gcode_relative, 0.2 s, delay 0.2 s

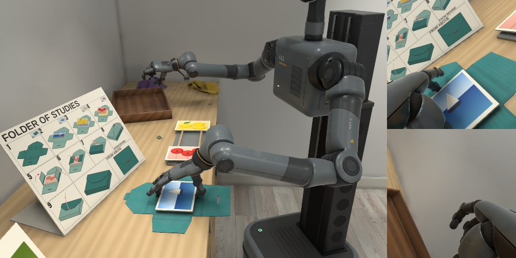R 591 -535 152, 61 -36 -71, 79 27 54, 35, tips 17 11 112, 27 81 113, 6 44 75, -13 40 67. L 597 263 12, 2 0 -100, -90 44 -2, 96, tips 17 -6 116, 33 -140 100, 6 -123 122, -22 -141 100. Base. Camera 751 1064 585, -21 -89 -40, -97 24 -3

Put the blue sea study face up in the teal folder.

T1 G91 G1 X0.0 Y0.0 Z0.0 A0.0 B0.0 C0.0 S35.1
T2 M100 (thumb) 0.0 3.9 0.8
T2 M100 (middle) 0.0 -14.9 -6.8
